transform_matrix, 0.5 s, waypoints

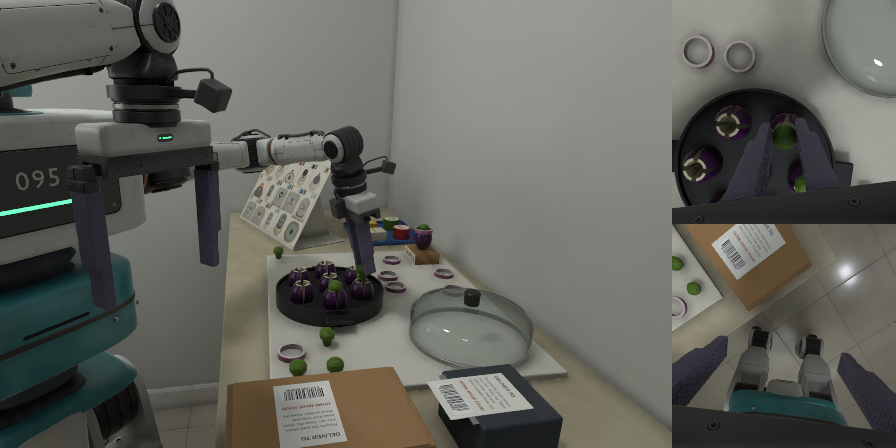R 302 41 257, 0 0 -100, 0 -100 0, 128. L 309 527 110, 13 18 -97, 82 -57 0, 27. Base. Camera 707 -259 455, -49 82 -28, 85 52 2
right matrix: 1.000 0.000 0.000 0.302 0.000 -1.000 0.000 0.041 0.000 0.000 -1.000 0.257; gripper: 0.128
left matrix: 0.555 0.822 0.129 0.309 0.801 -0.570 0.183 0.527 0.223 0.002 -0.975 0.110; gripper: 0.027
base: 0.000 0.000 0.000

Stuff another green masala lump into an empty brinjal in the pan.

left matrix: 0.555 0.821 0.130 0.309 0.801 -0.570 0.182 0.527 0.224 0.003 -0.975 0.091; gripper: 0.042
